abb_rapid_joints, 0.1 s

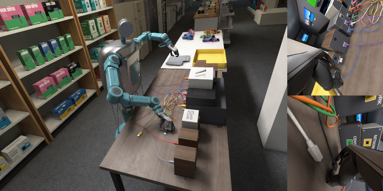R joints 54 60 -78 95 9 -67 50, 512 -469 1, -1 -63 -78, 100 -2 0, 20, tips 17 23 107, 17 72 108, 6 43 74. L joints 90 92 -78 131 70 -60 12, 428 376 228, 13 25 -96, -89 46 0, 13, tips 18 -27 106, 17 -66 108, 7 -43 74. Torso joints 301. Base. Camera 742 -1279 830, -34 78 -52, 94 33 -12
T_ROB_R: MoveAbsJ [53.7,60.5,-77.8,95.4,8.7,-67.3,49.9], vmax, fine, tool0;
T_ROB_R: g_MoveTo 19.7;
T_ROB_R: Set_thumb [16.9,22.7,106.5];
T_ROB_R: Set_index [16.8,71.5,107.8];
T_ROB_R: Set_middle [6.5,43.4,74.3];
T_ROB_L: MoveAbsJ [90.1,92.2,-78.4,131.4,69.8,-59.9,12.3], vmax, fine, tool0;
T_ROB_L: g_MoveTo 12.7;
T_ROB_L: Set_thumb [17.6,-27.3,106.5];
T_ROB_L: Set_index [17.2,-66.5,108.0];
T_ROB_L: Set_middle [6.6,-43.4,74.2];
Set_torso [301.3];
Set_base [0.0,0.0,0.0];

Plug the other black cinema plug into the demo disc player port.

T_ROB_R: MoveAbsJ [53.6,60.5,-77.8,95.4,8.6,-67.2,49.9], vmax, fine, tool0;
T_ROB_R: g_MoveTo 19.0;
T_ROB_R: Set_thumb [17.0,24.1,106.4];
T_ROB_R: Set_index [16.9,70.1,107.7];
T_ROB_R: Set_middle [6.2,43.5,73.8];
T_ROB_L: Set_thumb [18.0,-26.8,106.2];
T_ROB_L: Set_index [17.3,-65.5,108.1];
T_ROB_L: Set_middle [6.6,-43.5,73.6];
Set_base [0.1,0.1,0.0];
